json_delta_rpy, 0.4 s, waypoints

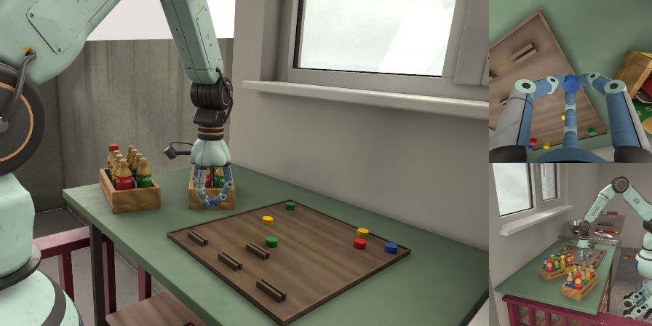R 445 134 69, 0 -1 -100, 90 43 0, 21, tips 0 -18 146, 17 11 146, -15 8 146. Base. Camera -105 -475 382, 71 65 -26, 68 -73 6

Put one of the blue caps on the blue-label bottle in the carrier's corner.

{"arm": {"position": {"x": 1.4, "y": 81.6, "z": 54.8}, "rotation": {"roll": 0.0, "pitch": 0.5, "yaw": 1.2}, "grip": 0.04, "thumb": {"thumb_x": 0.0, "thumb_y": 10.8, "thumb_z": -4.5}, "index": {"index_x": -12.6, "index_y": -8.6, "index_z": -6.6}, "middle": {"middle_x": 13.0, "middle_y": -6.8, "middle_z": -6.6}}, "base": {"forward": 0.1, "left": 0.2, "turn_left": 0.0}}
